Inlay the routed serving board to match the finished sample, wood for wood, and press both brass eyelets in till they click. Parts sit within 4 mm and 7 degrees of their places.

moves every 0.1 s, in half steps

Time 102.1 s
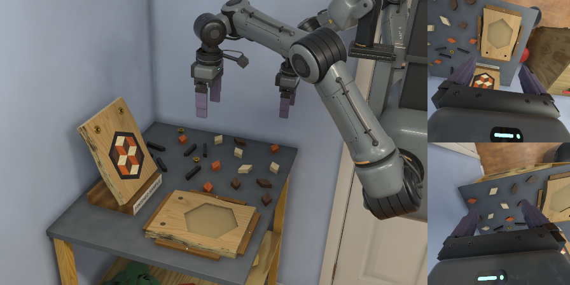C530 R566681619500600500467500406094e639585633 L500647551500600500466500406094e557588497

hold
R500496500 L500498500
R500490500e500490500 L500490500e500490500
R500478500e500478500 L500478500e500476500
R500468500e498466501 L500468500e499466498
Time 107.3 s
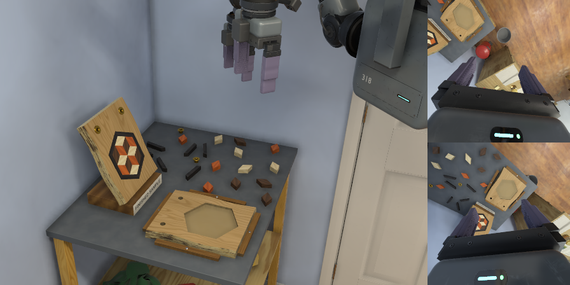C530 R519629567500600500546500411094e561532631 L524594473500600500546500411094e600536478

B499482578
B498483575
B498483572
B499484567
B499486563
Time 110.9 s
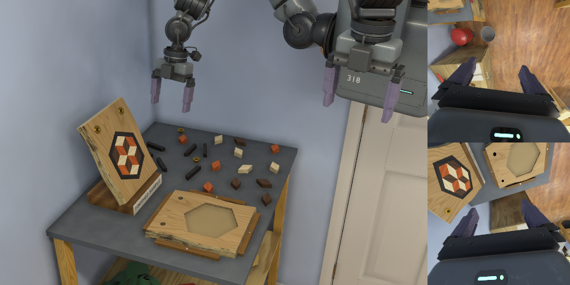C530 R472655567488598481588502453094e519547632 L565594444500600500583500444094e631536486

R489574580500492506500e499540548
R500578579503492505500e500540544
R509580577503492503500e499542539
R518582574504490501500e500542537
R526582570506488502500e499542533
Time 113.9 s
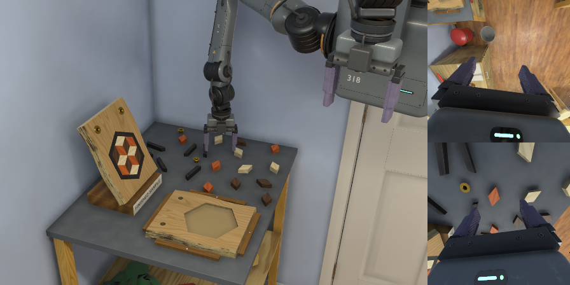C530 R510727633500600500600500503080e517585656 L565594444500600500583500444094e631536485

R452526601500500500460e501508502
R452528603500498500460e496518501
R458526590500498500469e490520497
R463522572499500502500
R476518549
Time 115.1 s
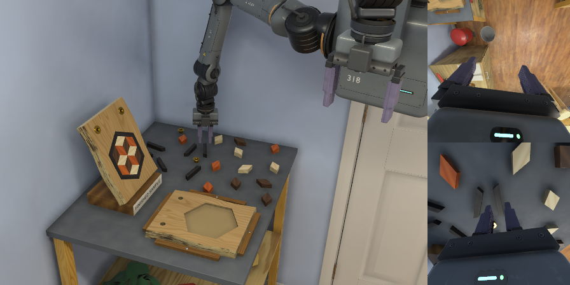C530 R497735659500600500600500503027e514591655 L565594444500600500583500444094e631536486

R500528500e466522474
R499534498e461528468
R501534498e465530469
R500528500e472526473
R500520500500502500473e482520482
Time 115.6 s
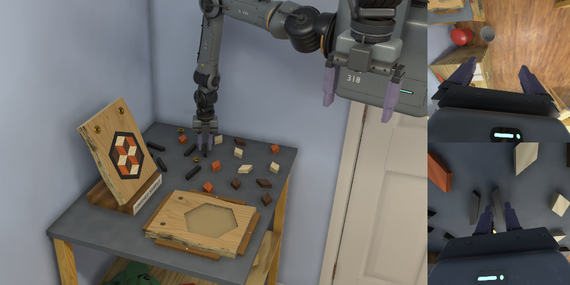C530 R497743658500600500600500503027e505599647 L565594444500600500583500444094e631536485

Re492510491
hold
R500500500
hold
hold
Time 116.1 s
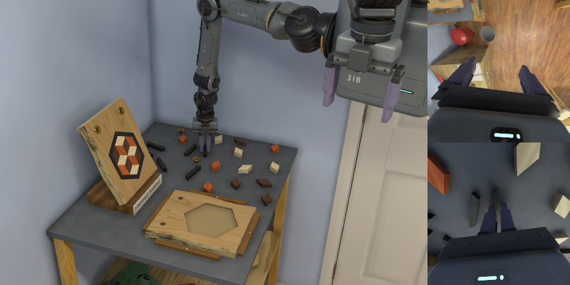C530 R497744659500600500600500502014e504600646 L565594444500600500583500444094e631536485

R500498500
R501486498
R502470494500496500500e509470507
R504452470500488500500e511448505
R508442442500478500500e517438507
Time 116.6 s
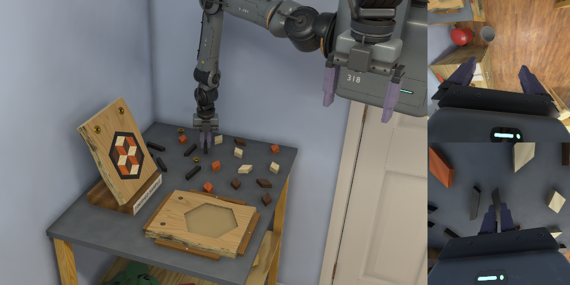C530 R498738656500600500600500506014e506593647 L565594444500600500583500444094e631536485

R510452413500468500500e517450507
R515468396501462498500e510474503
R517486384501460498500
R517496384500458500500
R517500382498456499500
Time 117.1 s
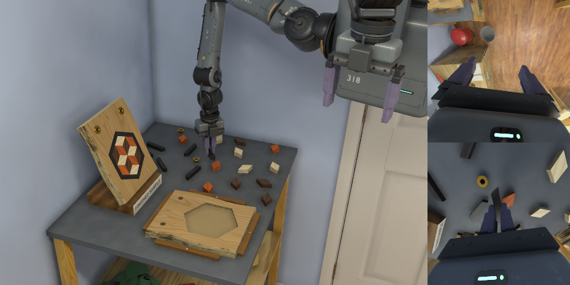C530 R502730628500600500591500541014e507587647 L565594444500600500583500444094e631536486

R517500384498458499500
R517500384500458500500
R517500384500458500500
R517500384500458500500
R517500384500458500500
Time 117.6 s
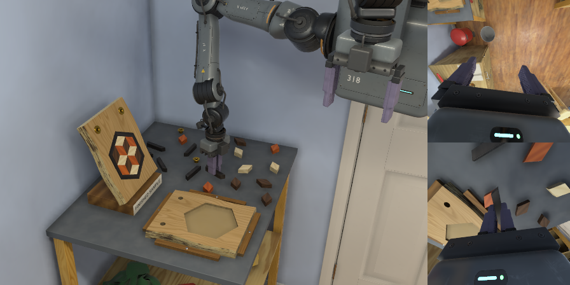C530 R506730596500600500567500574014e499599640 L565594444500600500583500444094e631536486

R516502386500458500500
R517500390500460500500
R514500408500466500500
R508500427500474500500
R506500452500482500500
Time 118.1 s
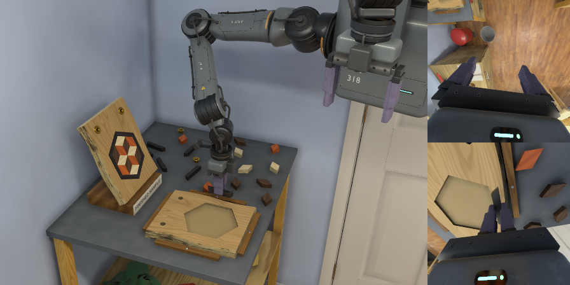C530 R510730569500600500538500592014e492616627 L565594444500600500583500444094e631536486

R504500470500490500500
R504502487500494500500
hold
hold
hold
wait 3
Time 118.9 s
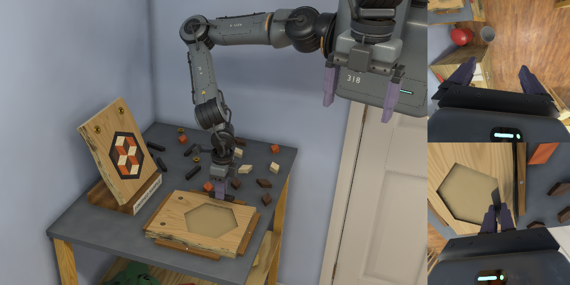C530 R511730565500600500533500594014e491618624 L565594444500600500583500444094e631536486

R498506499
R494514498
R492520500
R492524500
R494524500
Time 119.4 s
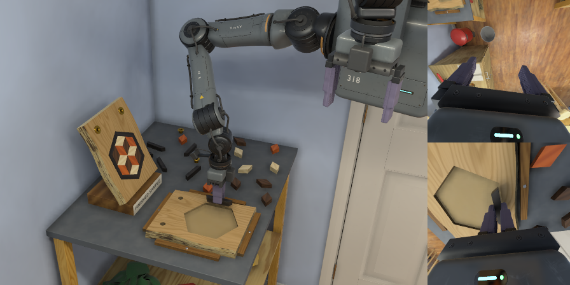C530 R509735565500600500533500594014e491620622 L565594444500600500583500444094e631536486

R498520499e498506487
R498514499
R499510498
R501512502
R501512502
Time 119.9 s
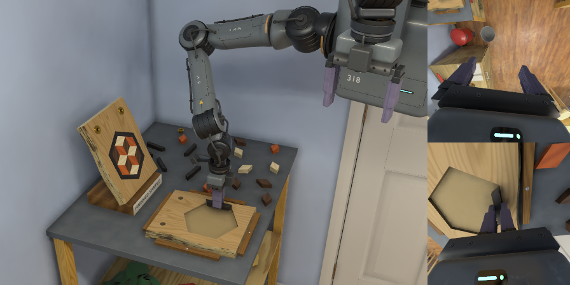C530 R509739565500600500533500594014e491622620 L565594444500600500583500444094e631536485

R501510502
R501508502500500500510
R501506502500500500506
hold
hold
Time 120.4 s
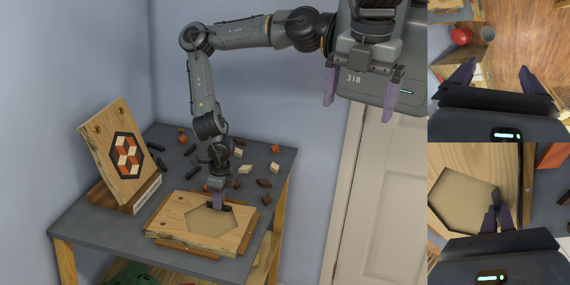C530 R509741565500600500533500594015e491623620 L565594444500600500583500444094e631536485

hold
hold
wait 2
R496486505
R492472514500502500500
R476468539500504500500
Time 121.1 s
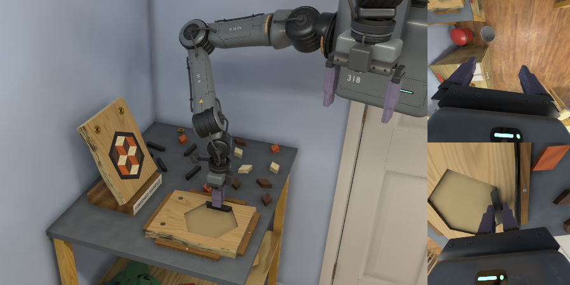C530 R508738567500600500534500594020e491620622 L565594444500600500583500444094e631536485

R460472566500504500508
R447482589500506500500
R443494598500508500500
R440500601500508500500
R440500601500506500500
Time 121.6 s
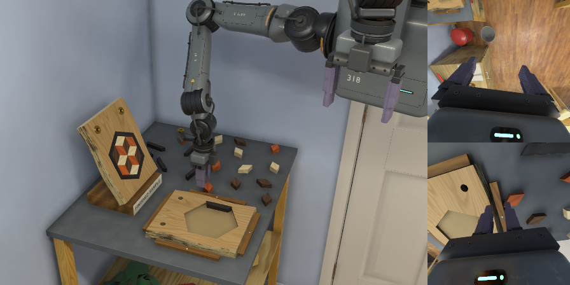C530 R495734590500600500539500592028e497605636 L565594444500600500583500444094e631536485

R439500603500506500500
R440500601500506500500
R440500599500508500500
R442500602500508500500
R442500602500508500500e509490511
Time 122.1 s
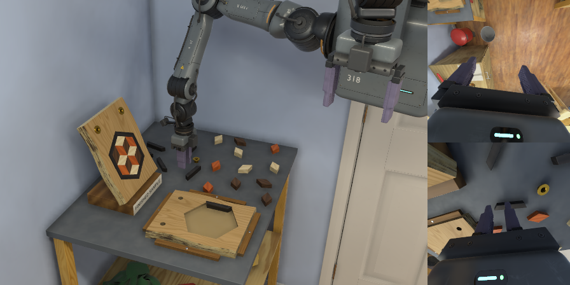C530 R478734618500600500545500589028e501596642 L565594444500600500583500444094e631536485

R440500601500506500500e506500508
R440500599500506500500
R440500601501508502500
R440500599501508502500
R443500596500506500500
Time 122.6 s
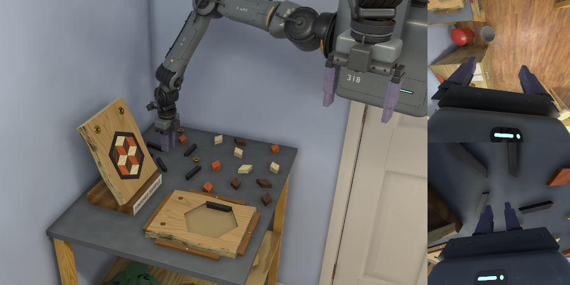C530 R461734646500600500551500586028e500598642 L565594444500600500583500444094e631536485

R452500582500506500500
R463504564
R473506542500502500500
R484506527
R492504512501502502500
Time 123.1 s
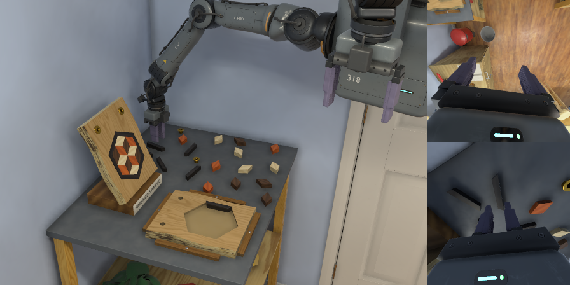C530 R452735662501600500554500584028e498606638 L565594444500600500583500444094e631536485

hold
hold
R500500500500500500500
hold
hold
R500514500
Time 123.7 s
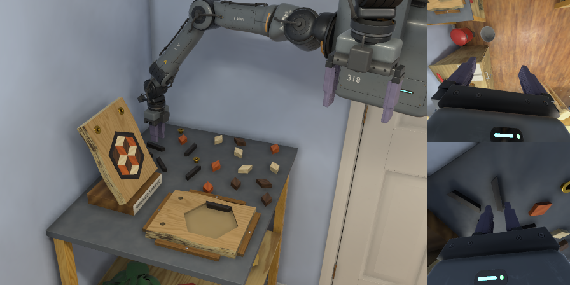C530 R451735662500600500555500584028e498606638 L565594444500600500583500444094e631536485

R500526500
R501534498
R500534500
R500528500
R501520502500500500472
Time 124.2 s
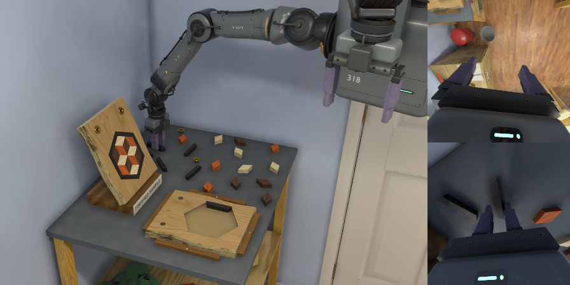C530 R452744662500600500555500584028e497614635 L565594444500600500583500444094e631536485

hold
hold
R498500499
hold
hold
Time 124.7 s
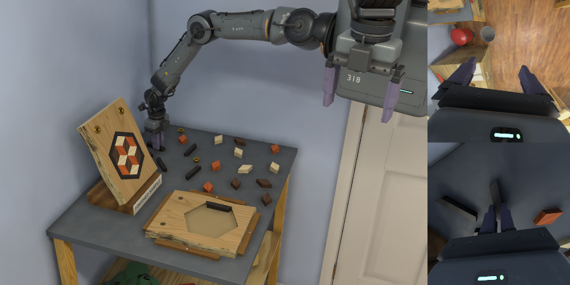C530 R451744662500600500555500584014e497616635 L565594444500600500583500444094e631536485

R501498498
R501484496500498500500
R504466493500496500500
R514446466500488500500
R528438433500482500500
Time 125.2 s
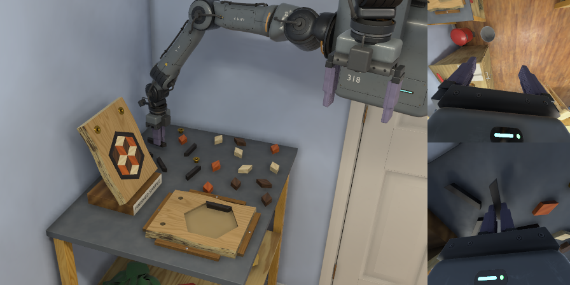C530 R454735657499600500549500587014e498606638 L565594444500600500583500444094e631536485

R540452405501482498500
R548472389499486498500
R551490381499478498500e511478512
R551498381501466498500e505496505
R549500379500458500500
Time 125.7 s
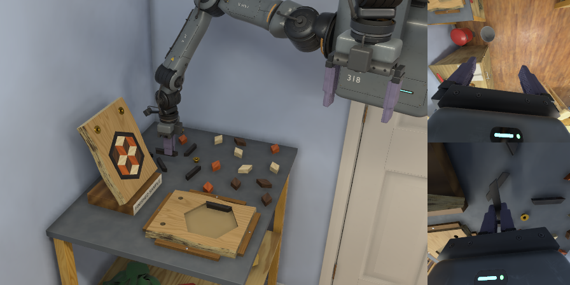C530 R467730626500600500527500596014e502595643 L565594444500600500583500444094e631536485

R549500381500452500500
R550502383500448500500
R550502383498446499500
R551500381499446498500
R551500381501448498500
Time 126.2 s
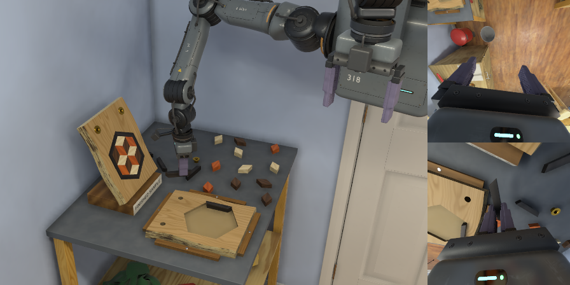C530 R481730593500600500477500597014e498601638 L565594444500600500583500444094e631536485

R551500381500448500500
R548500385500448500500
R541500399500454500500
R534500418500462500500
R524500445500474500500
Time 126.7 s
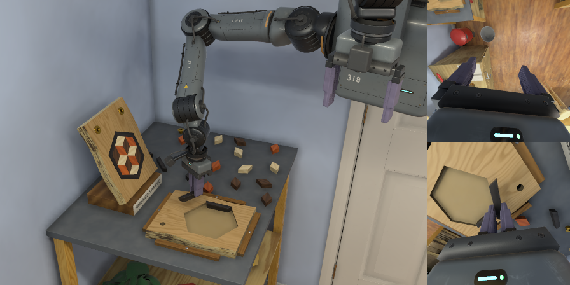C530 R492730567500600500439500579014e492614626 L565594444500600500583500444094e631536485

R516500465500486500500
R506500485500494500500
R502500494
hold
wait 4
R499506502
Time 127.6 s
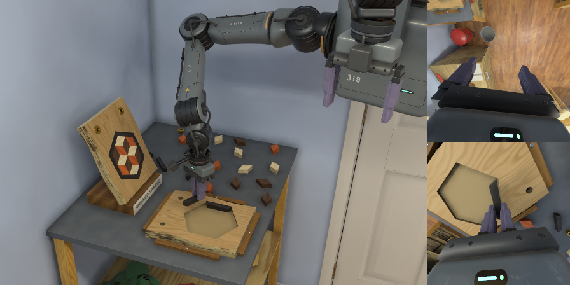C530 R494730563500600500435500576014e491617623 L565594444500600500583500444094e631536485

R501514502
R503520503
R501522502
R501522504
R501518502
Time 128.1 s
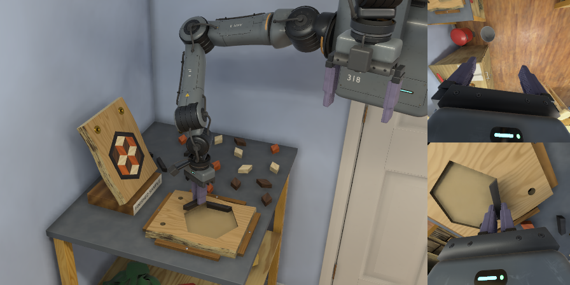C530 R494735564500600500435500576014e491619622 L565594444500600500583500444094e631536485

R500514500
R501510498
R502508499
R506506502
R504508501
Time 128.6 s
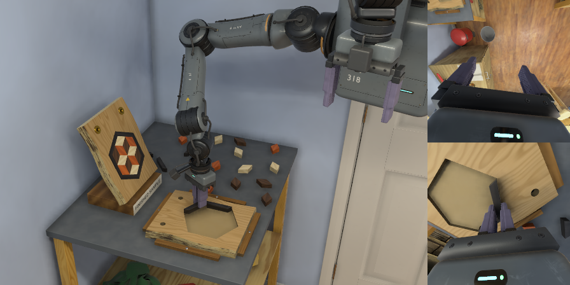C530 R495738564500600500435500576014e491621622 L565594444500600500583500444094e631536485

R501510502
R499512502
R499510504500500500510
R499506502500500500506
hold
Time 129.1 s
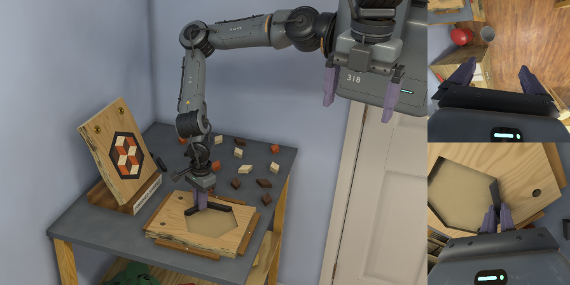C530 R495741565500600500435500576014e491622621 L565594444500600500583500444094e631536485

hold
hold
hold
hold
hold
hold
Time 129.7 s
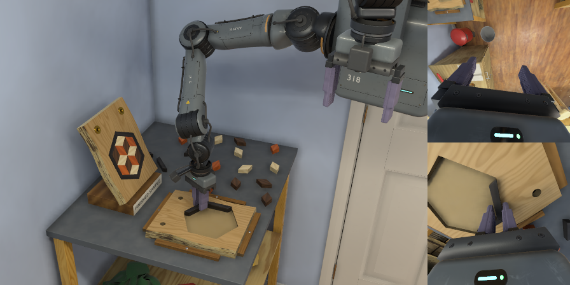C530 R495741565500600500435500576020e491622621 L565594444500600500583500444094e631536485

hold
hold
R498486506500498500500
R497472518
R493466554500494500500
R491472589500488500508
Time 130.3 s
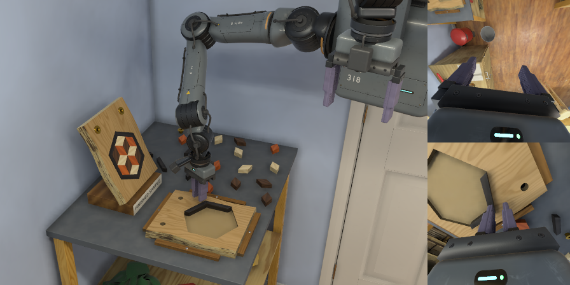C530 R494735573500600500432500574020e492616626 L565594444500600500583500444094e631536485

R488484615500484500500
R486494621500484500500
R485498625500484500500
R487500625498484499500e528446539
R487500625498484499500e525454530
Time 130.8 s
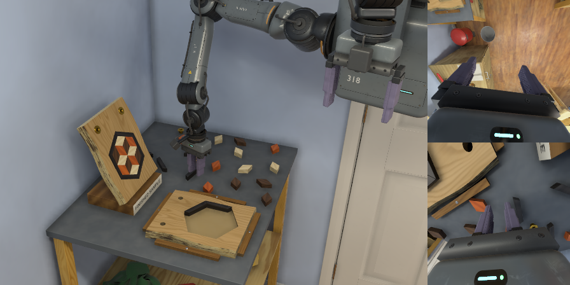C530 R490734607500600500422500562028e499599640 L565594444500600500583500444094e631536486

R485500625500484500500e524460526
R485500625500484500500e516468515
R487502625500484500500e512476510
R485498627500484500500
R486500621500484500500
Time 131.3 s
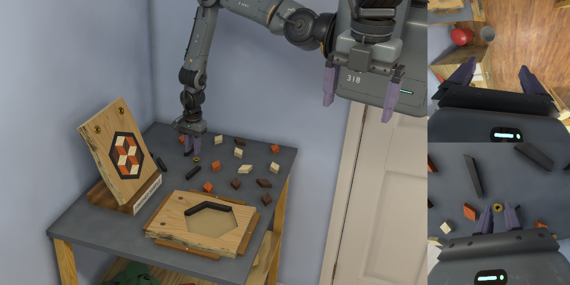C530 R486734641500600500413500549028e503590644 L565594444500600500583500444094e631536485

R488502607500486500500
R490504587500490500500
R494504559500492500500
R496506534
R498506514
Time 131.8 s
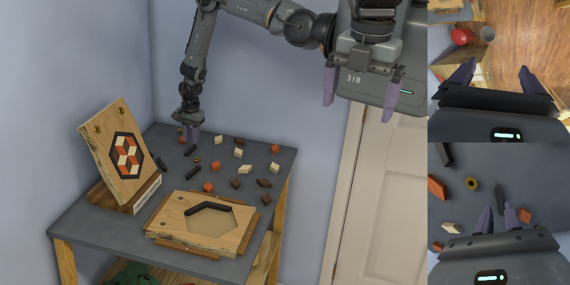C530 R484735659500600500409501543028e502592643 L565594444500600500583500444094e631536485

R499502504
hold
hold
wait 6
R499514498500498500500
R499528498
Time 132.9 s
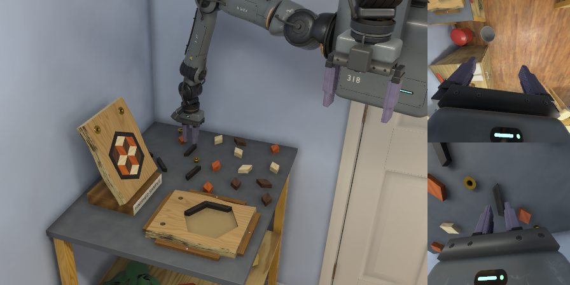C530 R483736659500600500409500542028e502594643 L565594444500600500583500444094e631536485

R501534498
R500534500
R500528500
R500520500500500500472
hold
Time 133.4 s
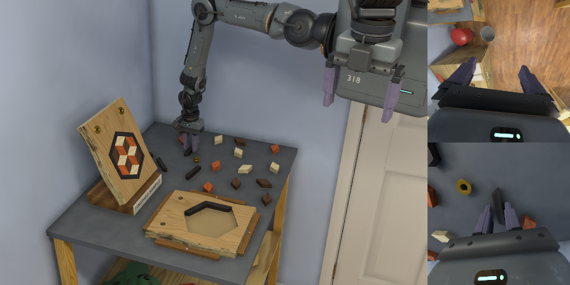C530 R483744659500600500409500542028e500602641 L565594444500600500583500444094e631536485

R500502500
hold
hold
hold
R500498500
